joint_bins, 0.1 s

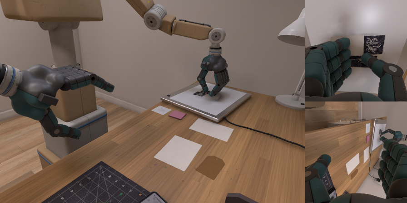R joints 5 28 87 83 -87 -85, 436 -208 167, 7 81 -58, 6 58 81, 128, tips 0 -79 181, 43 75 184, 14 75 184, -14 75 184, -43 75 184. L joints 30 29 49 28 -80 -15, 560 466 59, 4 -1 -100, -100 7 -4, 26, tips 0 27 180, 43 -25 184, 14 -25 184, -14 -25 184, -43 -25 184. Torso joints 662. Camera 860 -484 405, -53 74 -41, 81 59 3

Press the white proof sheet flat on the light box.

128 128 128 128 128 128 211 128 128 128 128 128 128 128 128 128 128 128 128 128 128 128 128 128 126 128 129 127 42 128 128 128 128 128 128 128 128 128 128 128 128 128 128 128 128
